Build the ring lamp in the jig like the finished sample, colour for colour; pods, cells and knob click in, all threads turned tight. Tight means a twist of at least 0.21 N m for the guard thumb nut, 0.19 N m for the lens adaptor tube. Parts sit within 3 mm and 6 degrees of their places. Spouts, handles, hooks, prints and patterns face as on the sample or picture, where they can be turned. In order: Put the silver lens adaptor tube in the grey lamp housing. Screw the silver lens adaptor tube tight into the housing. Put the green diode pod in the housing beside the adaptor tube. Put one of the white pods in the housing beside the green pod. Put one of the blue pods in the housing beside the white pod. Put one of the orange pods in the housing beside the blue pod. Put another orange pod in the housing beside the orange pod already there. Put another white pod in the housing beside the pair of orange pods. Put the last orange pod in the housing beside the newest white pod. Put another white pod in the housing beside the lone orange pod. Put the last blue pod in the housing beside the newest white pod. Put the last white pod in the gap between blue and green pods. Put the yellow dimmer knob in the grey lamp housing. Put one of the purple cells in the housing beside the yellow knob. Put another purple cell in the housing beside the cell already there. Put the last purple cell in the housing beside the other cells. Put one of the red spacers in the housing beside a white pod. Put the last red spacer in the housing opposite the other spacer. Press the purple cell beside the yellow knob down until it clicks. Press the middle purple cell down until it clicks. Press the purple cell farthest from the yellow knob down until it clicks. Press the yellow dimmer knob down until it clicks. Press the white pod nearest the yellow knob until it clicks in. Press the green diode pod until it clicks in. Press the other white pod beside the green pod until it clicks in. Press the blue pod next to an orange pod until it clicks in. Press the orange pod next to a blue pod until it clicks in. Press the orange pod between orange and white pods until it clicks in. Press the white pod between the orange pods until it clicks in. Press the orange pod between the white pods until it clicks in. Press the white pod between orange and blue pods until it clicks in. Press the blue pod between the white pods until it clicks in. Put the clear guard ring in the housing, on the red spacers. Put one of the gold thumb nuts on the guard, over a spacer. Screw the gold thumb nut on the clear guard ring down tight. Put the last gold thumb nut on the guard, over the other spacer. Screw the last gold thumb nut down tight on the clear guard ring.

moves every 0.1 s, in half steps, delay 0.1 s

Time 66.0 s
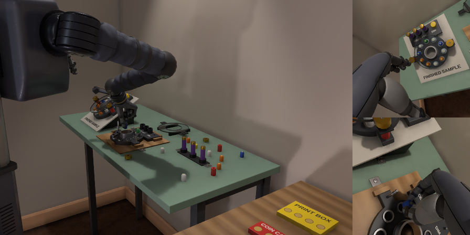C517 R438619612500600500537500593003t515535624i516561625m507545563r490542556l478542551e484541537 L366565634500600500434501425096t515512623i521394624m504394625r487393622l472396602e272524593

hold
R499502496
R496504493
R497506494
R499508499
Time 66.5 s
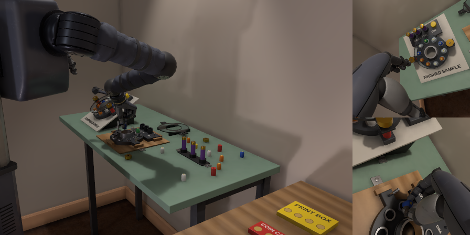C517 R438619611500600500537500593003t515535624i516561625m507545563r490542556l478542551e484542537 L366565634500600500434500425096t515512623i521394624m504394625r487393622l472396602e272524593

R500514500
R500516500
R500512500
hold
hold
